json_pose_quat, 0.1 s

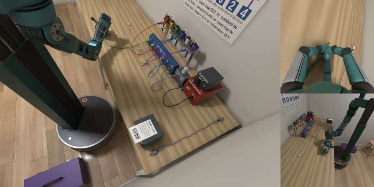R 123 613 780, 8 76 -64, 90 23 38, 0, tips 0 -11 149, 1 1 144, -10 6 149. Base. Camera 441 -419 1432, 3 55 -84, 99 9 9
{"arm": {"position": [0.123, 0.613, 0.780], "rotation": [0.195, -0.493, -0.759, -0.377], "gripper": 0.000, "thumb": [0.000, -0.011, 0.149], "index": [0.001, 0.001, 0.144], "middle": [-0.010, 0.006, 0.149]}, "base": [0.000, 0.000, 0.000]}

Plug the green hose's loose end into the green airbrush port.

{"arm": {"position": [0.122, 0.613, 0.776], "rotation": [0.194, -0.494, -0.761, -0.374], "gripper": 0.034, "thumb": [0.000, 0.018, 0.127], "index": [-0.024, -0.014, 0.117], "middle": [0.026, -0.014, 0.113]}}
